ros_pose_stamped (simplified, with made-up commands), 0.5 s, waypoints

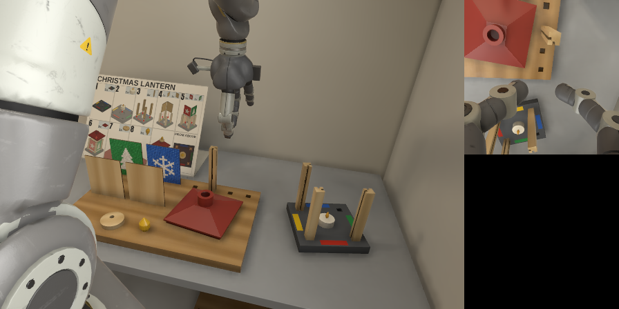R 601 255 246, 8 5 -100, 86 51 9, 31, tips 0 -28 175, 30 124 157, 0 26 178, -30 124 157. Camera 61 -220 537, 67 58 -46, 67 -74 5
pose: {position: {x: 0.6009, y: 0.2548, z: 0.2460}, orientation: {x: 0.494, y: 0.868, z: 0.040, w: 0.025}}
gripper: {position: 0.0311}
thumb: {thumb_x: 0.0000, thumb_y: -0.0280, thumb_z: 0.1754}
index: {index_x: 0.0303, index_y: 0.1243, index_z: 0.1566}
middle: {middle_x: 0.0000, middle_y: 0.0264, middle_z: 0.1779}
ring: {ring_x: -0.0303, ring_y: 0.1244, ring_z: 0.1571}

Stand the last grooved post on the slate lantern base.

pose: {position: {x: 0.5982, y: 0.3097, z: 0.1828}, orientation: {x: 0.517, y: 0.855, z: 0.043, w: 0.025}}
gripper: {position: 0.0318}
thumb: {thumb_x: 0.0000, thumb_y: -0.0279, thumb_z: 0.1754}
index: {index_x: 0.0303, index_y: 0.1239, index_z: 0.1574}
middle: {middle_x: 0.0000, middle_y: 0.0263, middle_z: 0.1778}
ring: {ring_x: -0.0303, ring_y: 0.1244, ring_z: 0.1573}
